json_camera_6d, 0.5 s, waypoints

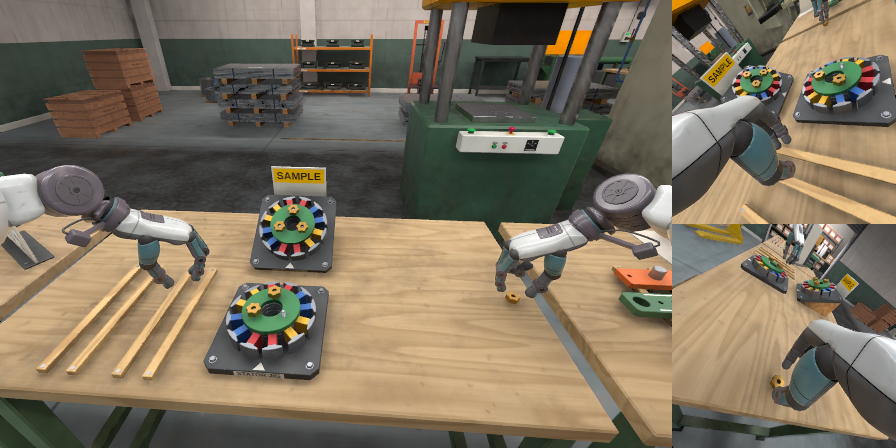R 397 139 681, -4 84 54, -96 -18 21, 22, tips 21 29 153, 22 87 155, 8 54 93. L -332 110 665, 0 85 53, -81 31 -49, 31, tips 22 -32 153, 34 -83 155, 9 -84 154. Base. Head 4 32. Camera 521, 0 -85 -53
{"right": {"position": [0.397, 0.139, 0.681], "rotation": [-0.277, 0.504, -0.818, -0.960, -0.184, 0.211], "gripper": 0.022, "thumb": [0.021, 0.029, 0.153], "index": [0.022, 0.087, 0.155], "middle": [0.008, 0.054, 0.093]}, "left": {"position": [-0.332, 0.110, 0.665], "rotation": [0.582, 0.425, -0.693, -0.813, 0.309, -0.494], "gripper": 0.031, "thumb": [0.022, -0.032, 0.153], "index": [0.034, -0.083, 0.155], "middle": [0.009, -0.084, 0.154]}, "base": [0.000, 0.000, 0.000], "head": [0.068, 0.558]}

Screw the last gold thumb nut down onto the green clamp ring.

{"right": {"position": [0.398, 0.150, 0.691], "rotation": [-0.159, 0.522, -0.838, -0.987, -0.116, 0.115], "gripper": 0.021, "thumb": [0.022, 0.028, 0.153], "index": [0.022, 0.087, 0.155], "middle": [0.008, 0.055, 0.092]}, "left": {"position": [-0.331, 0.110, 0.664], "rotation": [0.582, 0.425, -0.693, -0.813, 0.309, -0.494], "gripper": 0.031, "thumb": [0.022, -0.032, 0.153], "index": [0.034, -0.083, 0.155], "middle": [0.009, -0.083, 0.154]}, "base": [0.000, 0.000, 0.001], "head": [0.068, 0.558]}
